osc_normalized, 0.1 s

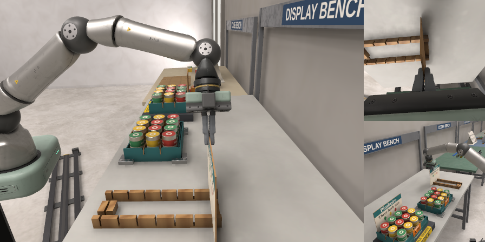R 639 -307 177, -11 -42 -90, 97 -25 0, 2. Base. Camera 467 -835 449, 18 91 -36, 98 -21 -5

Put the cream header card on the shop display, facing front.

[0.000, 0.000, 0.037, 0.000, 0.000, 0.000, 1.00, 0.000, 0.000, 0.000]
